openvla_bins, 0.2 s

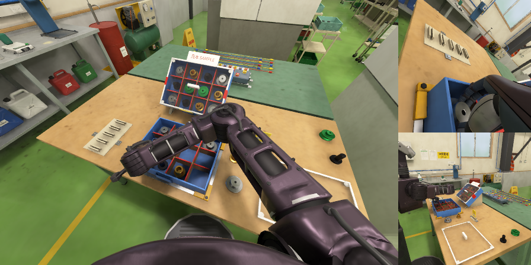R -225 99 543, -1 51 86, -49 -75 44, 29, tips 13 18 105, 20 59 105, 5 60 106, -8 36 47, -18 35 43. Base. Head 0 52. Camera 528, 0 -62 -79

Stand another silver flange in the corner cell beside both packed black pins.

128 130 131 128 128 128 100 127 117 130 129 134 129 128 134 130 128 128 128 128 128 128 128 128 128 128 128
